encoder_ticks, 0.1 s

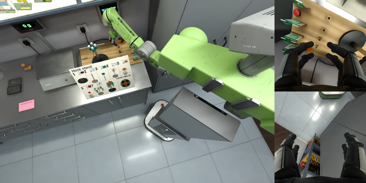R joints 2 8 74 25 129 136 38, 579 -211 142, 0 0 -100, 0 100 0, 126, tips 18 -74 147, 18 74 147, -18 74 147, -18 -74 147. L joints 84 16 68 30 60 -144 -45, 145 717 191, 5 4 -100, -95 32 -4, 35, tips 18 26 147, 18 -25 147, -18 -26 146, -18 25 146. Torso joints 821. Base. Camera -322 165 1032, 24 20 -95, 58 -81 -2
2067,2137,2889,2330,3519,3590,2476,126,18,-74,147,18,74,147,-18,74,147,-18,-74,147,3008,2225,2825,2387,2730,411,1539,35,18,26,147,18,-25,147,-18,-26,146,-18,25,146,821,0,0,2048

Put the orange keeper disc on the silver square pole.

2067,2137,2889,2330,3519,3590,2476,126,18,-74,147,18,74,147,-18,74,147,-18,-74,147,2986,2249,2708,2454,2693,477,1362,35,18,26,147,18,-25,147,-18,-26,146,-18,25,146,821,0,0,2048
